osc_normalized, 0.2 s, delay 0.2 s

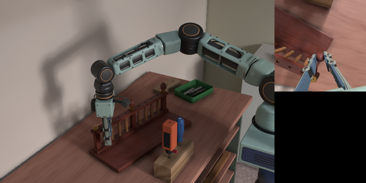R 576 245 115, 1 0 -100, -49 87 0, 26. Base. Camera -139 1143 938, 47 -74 -48, -85 -52 -4

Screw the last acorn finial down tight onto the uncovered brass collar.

[0.182, -0.024, 0.153, 0.000, 0.000, 0.000, 0.74, 0.000, 0.000, 0.000]
